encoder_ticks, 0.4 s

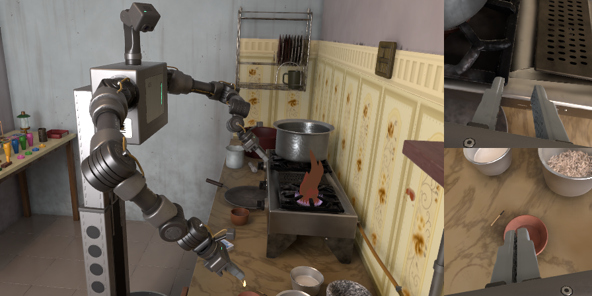R joints 57 67 -109 95 6 -15 -98, 528 -442 917, 67 22 -71, 31 -95 0, 2. L joints 74 42 -92 118 -65 -59 -27, 574 240 1065, 71 0 -71, 0 -100 0, 32. Torso joints 912. Base. Camera 598 -1402 1611, -13 95 -30, 99 15 2
2697,2812,803,3127,2117,1882,933,2,2887,2521,1007,3392,1305,1373,1744,32,912,0,0,2048

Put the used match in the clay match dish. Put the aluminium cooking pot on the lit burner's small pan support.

2686,2764,789,3061,2137,1902,946,0,2886,2520,1006,3390,1308,1373,1741,32,913,0,0,2048
